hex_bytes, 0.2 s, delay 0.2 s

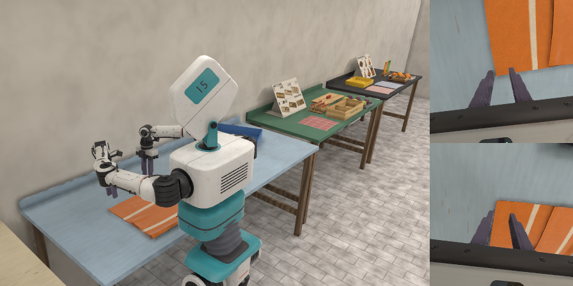R -336 988 1741, 0 99 -11, 78 -7 -63, 36. L -482 989 1559, 11 99 2, 78 -7 -62, 36. Base. Camera 1880, 1 41 91, 100 -3 0

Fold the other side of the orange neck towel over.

7FA80A8507F97ED7FFB837EE8038467FA80D801B86805800800
